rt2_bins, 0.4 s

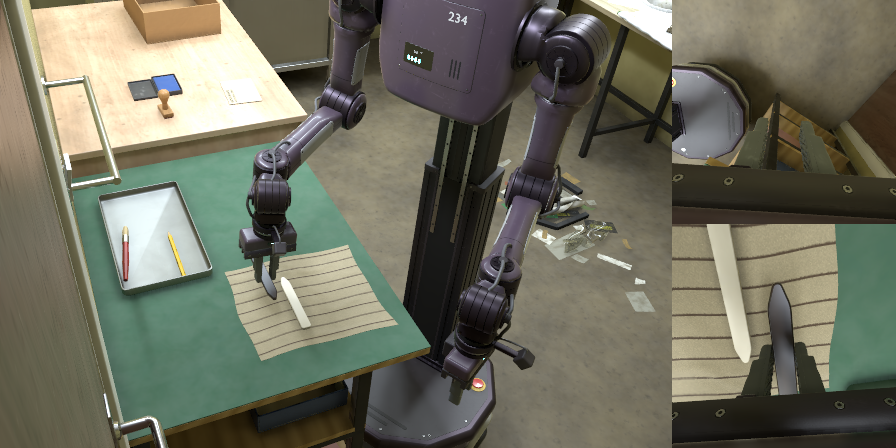R 404 -187 61, 6 -4 -100, 86 -51 7, 21. L 428 298 90, 0 0 -100, 100 0 0, 32. Base. Camera 1204 534 1086, -64 -44 -63, -60 80 5

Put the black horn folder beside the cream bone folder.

0 112 172 108 128 128 128 225 128 129 128 128 128 128 181 128 128 128
